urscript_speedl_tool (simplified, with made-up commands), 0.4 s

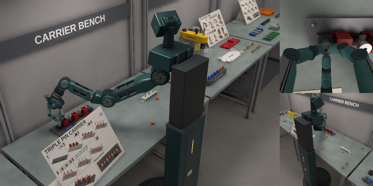R -505 1085 1498, 0 100 0, 94 0 35, 14, tips 0 -15 152, 13 8 153, -14 8 152. Base. Camera 1174, -1 52 85, 100 1 0

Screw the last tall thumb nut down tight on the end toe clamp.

speedl(in_tool([-0.001, -0.001, -0.004, -0.01, 0.00, -1.71]), a=5)
rq_move(231)
set_thumb([0.000, 0.000, 0.000])
set_index([0.002, -0.001, -0.002])
set_middle([0.000, 0.000, 0.000])
set_base([0.000, 0.000, 0.000])
